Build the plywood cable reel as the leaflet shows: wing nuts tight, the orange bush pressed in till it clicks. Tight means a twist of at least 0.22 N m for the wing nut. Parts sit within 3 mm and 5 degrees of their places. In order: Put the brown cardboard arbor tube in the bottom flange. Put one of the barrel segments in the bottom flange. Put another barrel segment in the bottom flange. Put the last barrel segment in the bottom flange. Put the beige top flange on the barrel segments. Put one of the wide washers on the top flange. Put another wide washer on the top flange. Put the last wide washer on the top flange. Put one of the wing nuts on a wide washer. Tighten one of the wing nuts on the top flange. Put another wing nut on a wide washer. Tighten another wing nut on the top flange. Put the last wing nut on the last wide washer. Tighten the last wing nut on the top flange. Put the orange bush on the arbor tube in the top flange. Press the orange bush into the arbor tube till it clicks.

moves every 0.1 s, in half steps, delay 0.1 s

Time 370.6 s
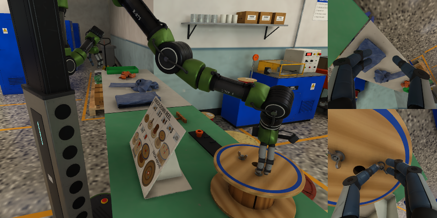C521 R584607393492597479466477409016t500483646i512516647m488516647e510523428 L380560616502597526413489549045t500532646i512469646m488469646e368547521

R493468508500358500500
R491476507500346500500t500500499
R491486507499344502500t500498500
R487494506499342502500
R488496504499342504500
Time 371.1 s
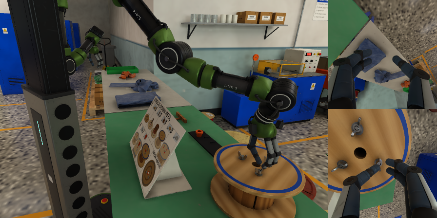C521 R584602393513597480549476416014t500485645i512516647m488516647e511523428 L380560616502597526413489549045t500532646i512469646m488469646e368547521

R488498504499342504500
R489498502499342504500
R487498499499342502500
R489496496499342502500
R490496494497342501500
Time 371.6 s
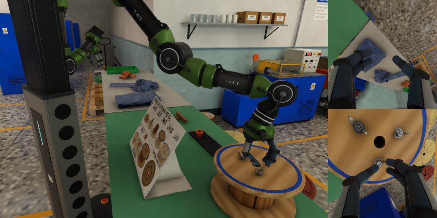C521 R583602394524597501597476506015t500483645i512516647m488516647e511524431 L380560616502597526413489549045t500532646i512469646m488469646e368547521

R492498493497342501500
R492512493496342500500
R494524493496358500500
R493530497497440501500
R495528502497536501500
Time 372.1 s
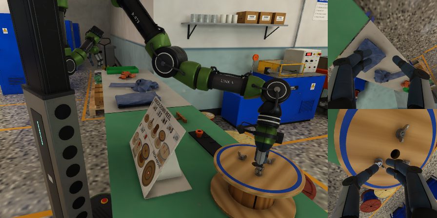C521 R582603393510597522540476589015t500483645i512516647m488516647e507528433 L380560616502597526413489549045t500532646i512469646m488469646e368547521

R498518506500608500500
R497510507500642500500
R497504507500654500500
R500500506502656501500
R500500506502658501500t500502500
